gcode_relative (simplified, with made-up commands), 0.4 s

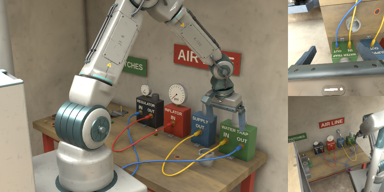R 589 -41 194, 28 4 -96, -15 99 0, 110. Camera -328 -741 660, 59 75 -31, 78 -62 0

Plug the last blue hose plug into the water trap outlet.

G91 G1 X-2.1 Y0.3 Z1.6
